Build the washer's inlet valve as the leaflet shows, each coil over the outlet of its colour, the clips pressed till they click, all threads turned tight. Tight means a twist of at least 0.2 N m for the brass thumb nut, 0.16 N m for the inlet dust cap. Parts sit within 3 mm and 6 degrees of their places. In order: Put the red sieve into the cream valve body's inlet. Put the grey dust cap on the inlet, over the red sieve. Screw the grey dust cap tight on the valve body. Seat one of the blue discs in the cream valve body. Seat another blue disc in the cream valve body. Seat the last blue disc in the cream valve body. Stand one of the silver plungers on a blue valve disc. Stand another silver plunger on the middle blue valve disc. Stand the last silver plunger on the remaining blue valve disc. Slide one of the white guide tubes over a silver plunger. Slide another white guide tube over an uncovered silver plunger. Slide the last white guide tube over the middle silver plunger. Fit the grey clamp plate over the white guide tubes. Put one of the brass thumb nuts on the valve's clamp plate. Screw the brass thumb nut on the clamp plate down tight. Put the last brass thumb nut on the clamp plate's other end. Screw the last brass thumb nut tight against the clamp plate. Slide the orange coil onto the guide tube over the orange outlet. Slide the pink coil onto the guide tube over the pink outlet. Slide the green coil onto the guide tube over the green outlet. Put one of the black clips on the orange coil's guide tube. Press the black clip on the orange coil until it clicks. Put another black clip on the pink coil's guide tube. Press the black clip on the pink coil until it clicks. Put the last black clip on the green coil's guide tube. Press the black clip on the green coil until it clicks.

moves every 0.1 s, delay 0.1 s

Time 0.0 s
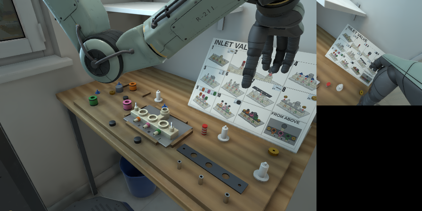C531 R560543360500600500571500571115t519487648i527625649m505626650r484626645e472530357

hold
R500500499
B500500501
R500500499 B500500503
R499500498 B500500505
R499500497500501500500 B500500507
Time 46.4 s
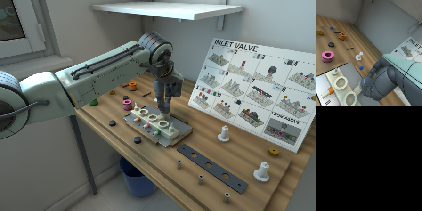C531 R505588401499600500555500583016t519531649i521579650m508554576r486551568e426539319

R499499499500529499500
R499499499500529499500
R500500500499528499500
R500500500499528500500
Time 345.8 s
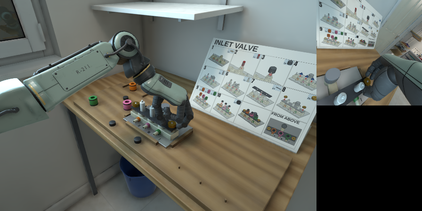C531 R509587374502600500598498481031t520531648i531581650m508581650r486549579e418541314

R500489501
R499483502t500499500i500501500m500501500
R495477510500498500500t500495500i500505500m500505500
R491474522500496500500t500493500i500506500m500507500
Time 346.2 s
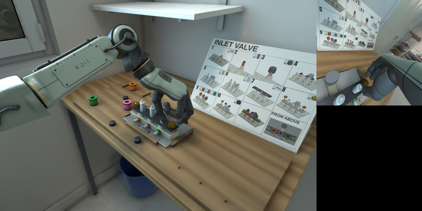C531 R509581375502600500598498482032t520530648i531582650m508582650r486549579e418541316

R487479534500496501500t500495500
R483490543500496501500
R481500547499495501500
R480506547500495501500
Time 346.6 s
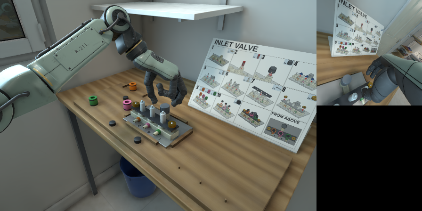C531 R501574391502600500599498488044t519525648i531587650m508588650r486549579e421539324

R480508547501495500500
R481508547501495500500
R481508547501495501500
R480508547500496501500
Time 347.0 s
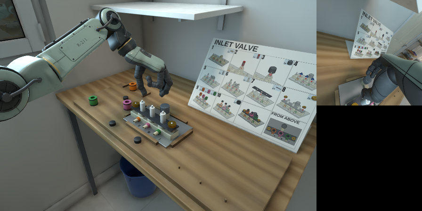C531 R491578414501600499600499497044t519525648i531587650m508588650r486549579e422536335

R480509547500496501500
R481508547501495501500
R481508547501495500500
R480508547501495500500
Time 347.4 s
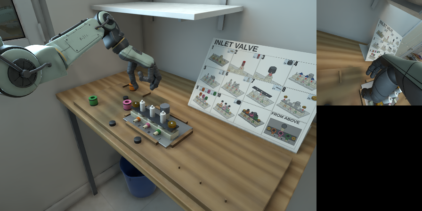C531 R482582433501600499600499502044t519525648i531587650m508588650r486549579e422530349

R480508547501495500500
R481508547501495501500
R483509543501495501500
R485509537501496500500
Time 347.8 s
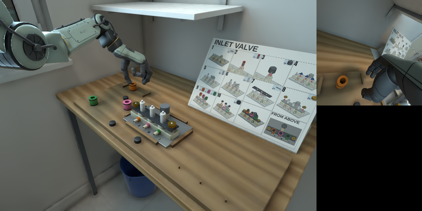C531 R472586453500600499600500510044t520525648i531587650m508588650r486549579e421520365

R488508529501496500500
R492507520501496501500
R496505511501497501500
R499503504502498500500
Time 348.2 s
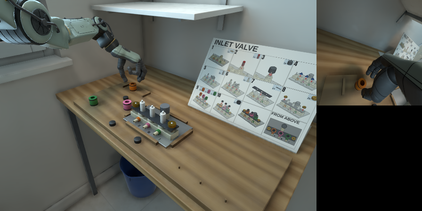C531 R467589465500600499599500516044t520525648i531587650m508588650r486549579e421512374

R500502501
hold
R500500500500500500500
hold
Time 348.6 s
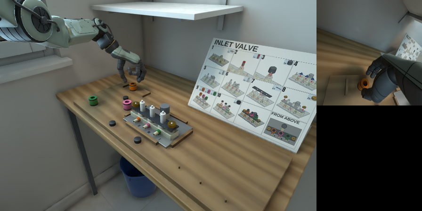C531 R467590465500600500599500517044t520525648i531587650m508588650r486549579e421512374

hold
R500501500
R500508500
R500514500
R500514500
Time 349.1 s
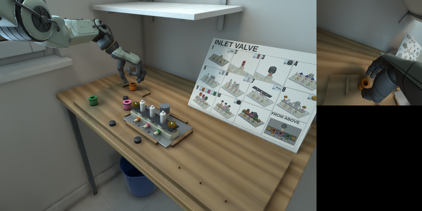C531 R467593465500600500599500517044t520525648i531587650m508588650r486549579e421511375

R500509500t500502500i500499500m500498500
R500504500t500505500i500496500m500495500
hold
Rt500504500i500496500m500495500
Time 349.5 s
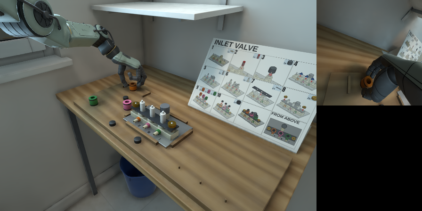C531 R467596465500600500599500517036t520529648i531584650m508584650r486549579e421509376

Rt500503500i500496500m500495500
Rt500503500i500496500m500495500
Rt500503500i500496500m500495500
Rt499500500i500496500m500499500
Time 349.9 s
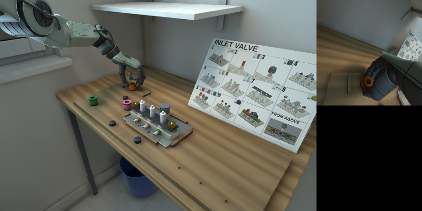C531 R467596465500600500599500517029t520531649i531580650m508580650r486549579e421510376

Rt500499500i500496500
Rt500501500i500501500m500499499
Rt500505499i500501500m500497499
Rt501507499i500499500m500496499r500500497
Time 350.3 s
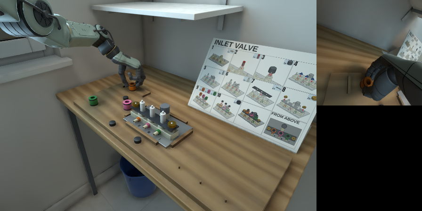C531 R467596465500600500599500517029t520530649i531578650m508579650r486549579e421510376

R500497500t500505499m500497499
R501493499r500500496
R502488495500499500500t500505499m500496499r500500497
R503484489500498500500t500506499i499498499r500500497
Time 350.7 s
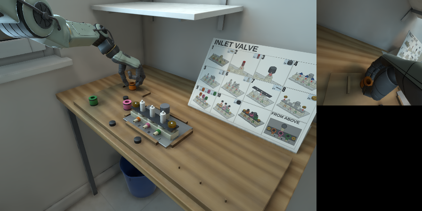C531 R467594465500600500599500517027t520532649i531578650m508579650r486549575e421513373

R504483481500497500500t500508499r500501497
R505485475t500509498i499497499m499495498r500501497
R506486472500498500500t500509498r500501497
R507487469500497500500t500509498i500496499m500494498r500501497
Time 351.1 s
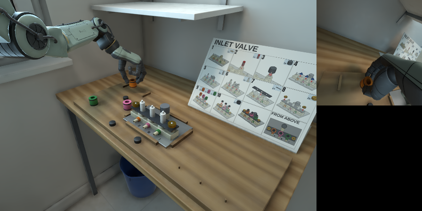C531 R469587456500600500598500521026t520532649i530578650m508578650r486550571e420524360

R508487464499497500500r500501497
R510486458499498500500r500501498
R511485454500497500500
R511484452499497500500
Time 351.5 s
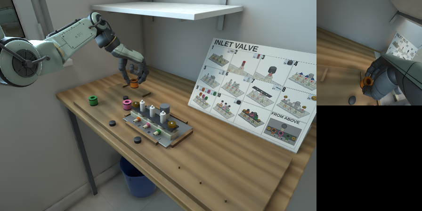C531 R474580437500600501597500526026t520533649i531577650m509578650r486551568e419533343

R511484452499497500500
R511485452499497500500
R511486452499497500500
R511487456499497500500
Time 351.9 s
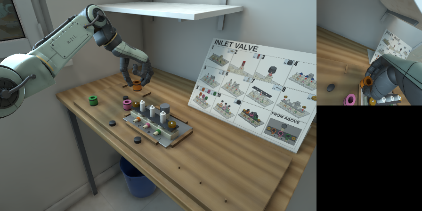C531 R480573415500600501595499531026t520533649i531577650m509578650r486551568e417539326

R509489460499497500500
R507493469499497500500
R505498478499497500500
R503500487
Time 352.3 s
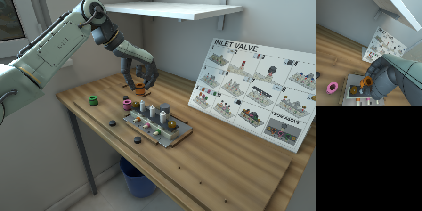C531 R483569402500600500594500535026t520533649i531577650m509578650r486551568e415541317

R502501494500499500500
R501502499
R500501500
hold
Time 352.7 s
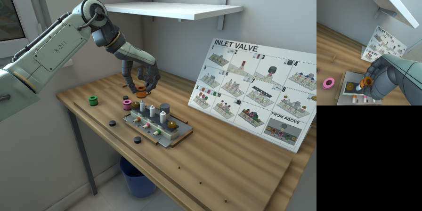C531 R484570400500600500593500537026t520533649i531577650m509578650r486551568e414541315

hold
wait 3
R501505500499500500500
R501510499
R500511499
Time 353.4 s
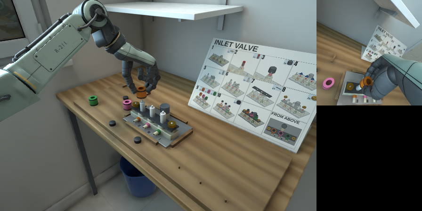C531 R485572399500600499593500536026t520533649i531577650m509578650r486551568e414541315

R500509499
R500508500
R499508500
R499511500
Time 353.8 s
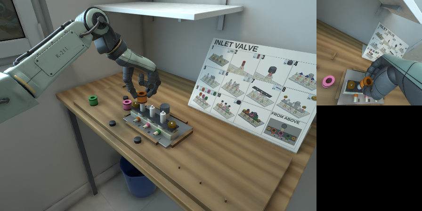C531 R485576399500600499593500536026t520533649i531577650m509578650r486551568e414541314

R500515500
R500516500
R500514500t500507498i500498499m499496498
R500508500t500502500i500499500m500498500
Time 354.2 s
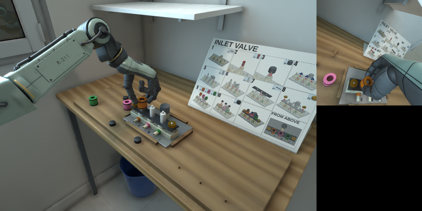C531 R484582399500600499593500536026t520532649i531577650m509578650r486551568e413541313

R500502500t500499500i500501500m500501500
hold
Ri500501500m500501500
Rt500499500i500501500m500501500
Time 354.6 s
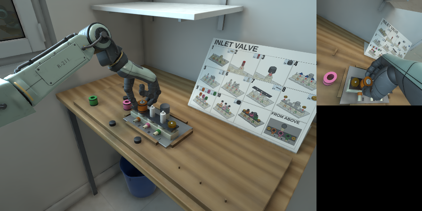C531 R484584399500600499593500536029t520531649i531579650m508580650r486551568e413541313

Rt500497500i500503500m500503500
Rt500493500i500507500m500507500r500499503
Rt500495500i500507500r500499506
Rr500499506
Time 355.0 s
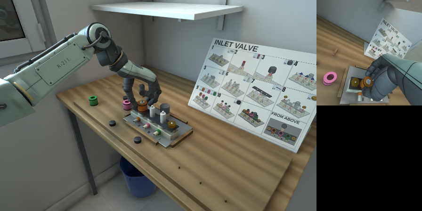C531 R484584399500600499593500536039t520526649i531584650m508585650r486550570e413541313

Rr500499507
R500498500r500499506
R500494500r500499504
R498487502
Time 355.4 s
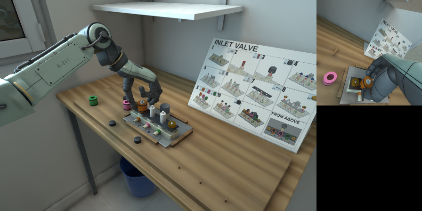C531 R484583399500600499593500536043t520525649i531587650m508587650r486549579e413541313

R495483507
R487490518
R479500529i500501500m500501499
R476508533
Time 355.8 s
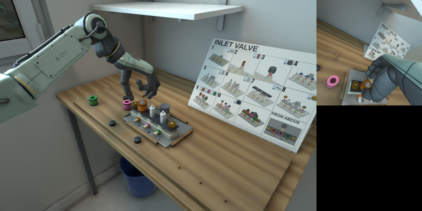C531 R479579407500600499593500536043t520525649i531587650m508587650r486548579e414541317

R476513533
R478516530
R481518525
R487517517
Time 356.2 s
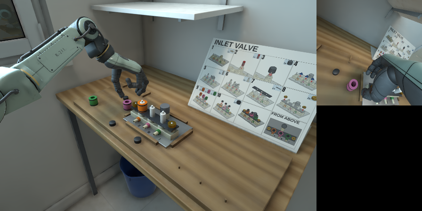C531 R469584419501600499593500536044t520525649i531588650m508588649r486548579e414540324

R493514509501500501500
R497509504
R499505500
hold
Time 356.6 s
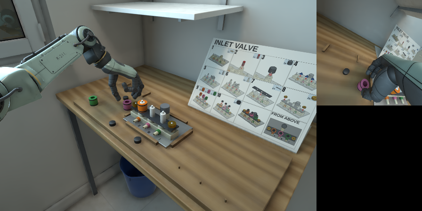C531 R466590422500600499593500536044t520525649i531588650m508588649r486548579e414539326

hold
hold
hold
hold
R500508500
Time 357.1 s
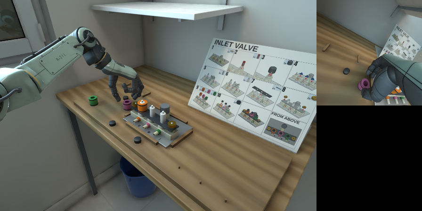C531 R466590422500600500593500536044t520525649i531588650m508588649r486548579e414539325

R500515499
R500514499
R500509500t500502500i500499500m500499500
R500505500t500505500i500496500m500496500
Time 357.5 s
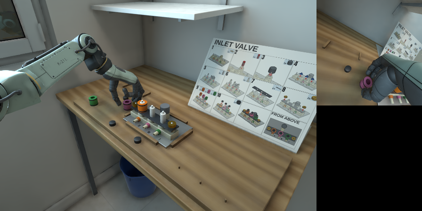C531 R466596422500600499593501536043t520525649i531588650m508588649r486548579e414539325

Rt500505500
Rt500505500i500496500m500496500
Rt500504500i500496500m500496500
Rt500504500i500496500m500496500
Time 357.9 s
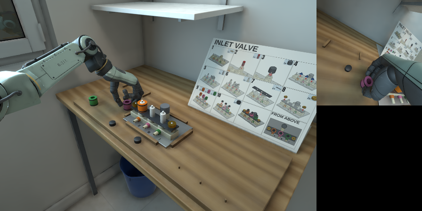C531 R466596422500600500593500536031t520532649i531581650m508582649r486548579e414539325

Rt500504500i500496500m500496500
Rt499501500i500496500m500496500
Rt499499500i500496500m500501500
Rt500503499i499500500m500499500
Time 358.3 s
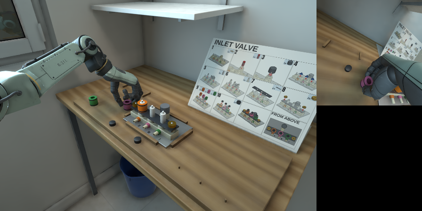C531 R466596422500600500593500536028t519532649i531578650m508580650r486548579e414539325

Rt501508498i499500499m500498499r500500499
R500499500r500500496
R500496500i500497500m500497499
R500492500t500506499i500496500r500500496
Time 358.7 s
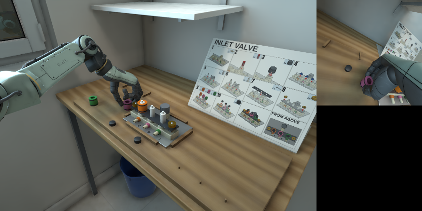C531 R466596422500600500593500536026t520534648i531579650m509581650r486548576e414539325

R501486499m499496499r500500497
R502479497t500507499r500500497
R506472492500499500500t501508498m500495499r500501497
R511467485t501509498i499496499r500501497
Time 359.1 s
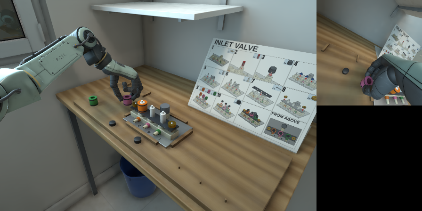C531 R468587420500600500593500537026t520534649i531578650m508580650r486549572e414540324

R516469479500500500500t501510497m500495498r500501497
R519474476t500510498r500501497
R522479473r500501498
R523483471
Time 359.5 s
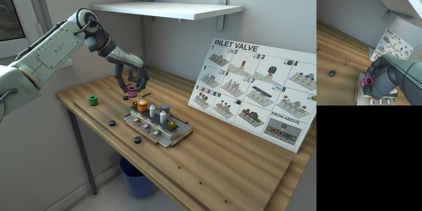C531 R476574410500600500593500537025t520534649i531578650m508580650r486550568e414540320

R524486470r500501499
R524487469
R523490469
R522494472
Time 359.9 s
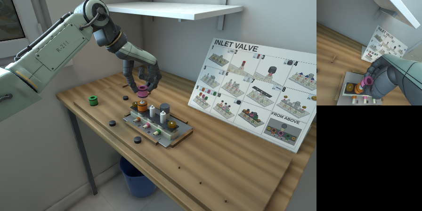C531 R489569395499600500593500537025t520534649i530578650m508580650r486551567e415541315

R517499479
R511503487
R505504494
R501504498
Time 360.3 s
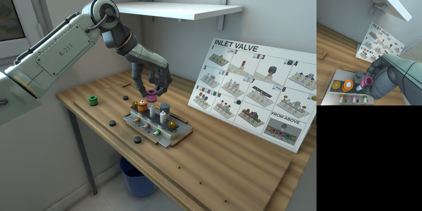C531 R493569390499600500593500537025t520534649i530578650m508580650r486551567e415541313

hold
hold
hold
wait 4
R499505500501500499500
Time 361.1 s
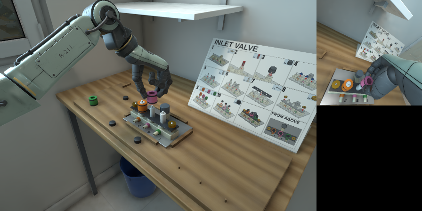C531 R493570390500600500593500537025t520534649i530578650m508580650r486551567e415541313

R499510500502500499500
R499511499
R500509500
R500509500
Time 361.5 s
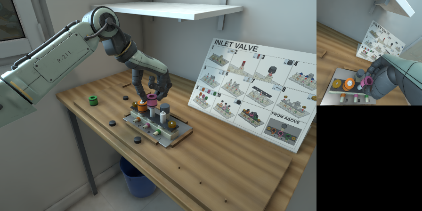C531 R493574390501600502593499537025t520534649i530578650m508580650r486551567e413542311

R500508500
R500511500
R499515500
R499516500
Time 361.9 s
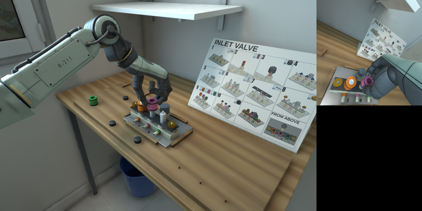C531 R493579390500600502593499537025t520534649i530578650m508580650r486551567e412542310

R500514500t500507499m500496499
R500508500t500502500i500499500m500499500
Rt500500499i500501500m500501500
Rt500500499
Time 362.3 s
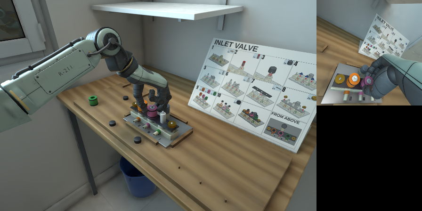C531 R493584390501600502593499537027t519533649i531579650m508581650r486551567e412542309

Rt500499500i500501500m500501500
Ri500501500m500501500
Rt500497500i500503500m500503500
Rt500494500i500507500m500506500r500499503
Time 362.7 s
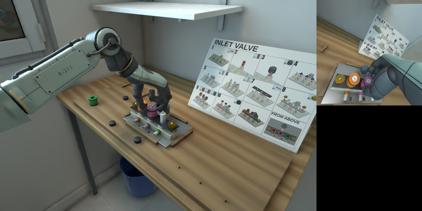C531 R493584390501600502593499537031t519532649i531581650m508583650r486551567e411542309

Rt500493500r500497507
Rr500497508
Rr500499507
Rr500500505
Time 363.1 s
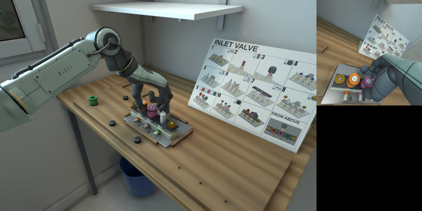C531 R493584390501600502593499537043t519525649i531587650m508588650r486548576e411542309

R500498500m500499500
R500495500r500500502
R498488501
R495482504
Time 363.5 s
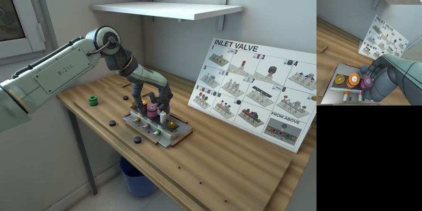C531 R493582390501600502593499537043t519525649i531587650m508587650r486548579e412542309

R485481511
R473483519i500501500m500501500
R464490526
R459498529
